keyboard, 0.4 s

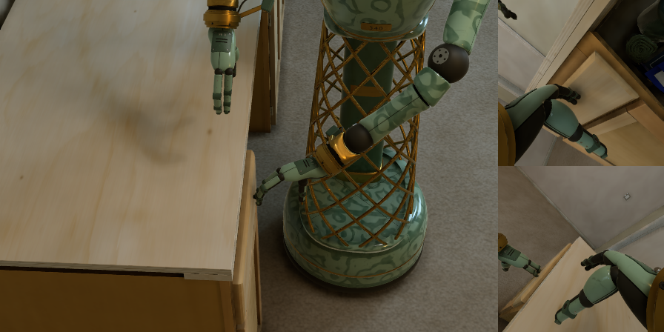R -70 882 1019, 0 100 0, -14 0 -99, 81, tips 13 -10 103, 18 89 104, 3 90 105. L 22 1120 962, -36 93 -12, 88 38 29, 81, tips 13 10 103, 19 -91 103, 3 -90 105. Camera 1728, -3 73 68, 100 4 0

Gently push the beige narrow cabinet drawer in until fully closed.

R> d2 r1 L> a6 index -1 0 0
